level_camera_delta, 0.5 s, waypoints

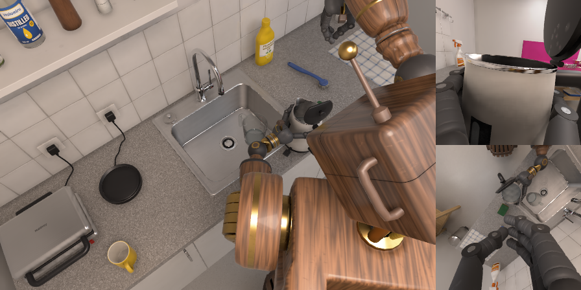R 292 671 788, 0 100 0, -99 0 15, 0, tips 0 -9 145, 23 2 146, 0 6 148, -23 2 146. L 263 1072 764, 85 -12 52, 52 0 -85, 119, tips 0 68 146, 23 -65 147, 0 -69 147, -23 -75 145. Camera 2133, -7 85 52, 100 8 0

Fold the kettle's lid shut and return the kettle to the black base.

R501500500500500500500t500502499i500500500m500497499r500500500 L500500500500500500485t500467504i500522503m500519504r500514505
